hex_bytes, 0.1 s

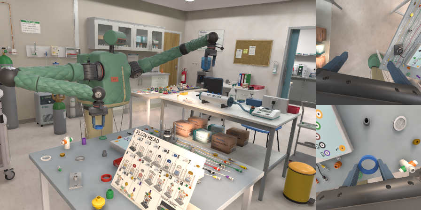R -353 489 1389, 0 100 -1, -77 0 -63, 51. L 414 95 1832, 0 100 0, -66 0 -75, 110. Base. Camera 642, 1 23 97, 100 -5 0

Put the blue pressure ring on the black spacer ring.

8786AC7E080680879D946800800800800800800000800800800
